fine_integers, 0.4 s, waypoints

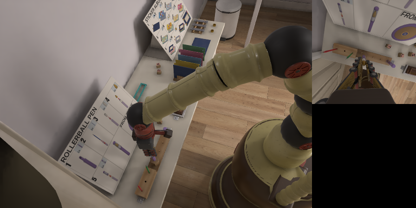R 475 324 142, 1 0 -100, 52 -86 0, 11. Camera 180 545 997, 39 -40 -83, -82 -56 -11
47454,32399,14197,-30250,-8450,-141,1129

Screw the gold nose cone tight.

47352,32430,14198,-30868,5436,-155,896
